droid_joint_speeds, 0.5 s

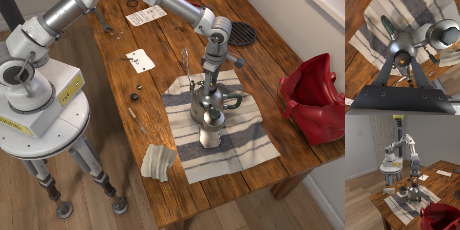R joints -56 58 -43 73 40 64 -163, 530 319 163, 0 0 -100, -13 -99 0, 47. Torso joints 302. Camera 679 -339 932, -24 52 -82, 91 41 0

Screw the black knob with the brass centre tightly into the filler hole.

[-0.01, 0.04, -0.03, 0.01, 0.05, -0.02, -0.03, 0.54, -0.001]
